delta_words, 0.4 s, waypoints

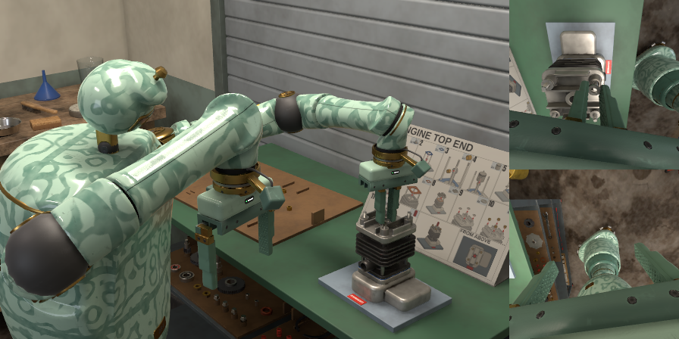R -36 488 840, 0 100 0, -65 0 -76, 110. L 254 616 1234, -1 100 0, -93 -1 -37, 16. Base. Camera 833, -1 38 93, 100 3 0

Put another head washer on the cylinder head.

R right 0 L down 4 tipnear 1 close 4 B500500500
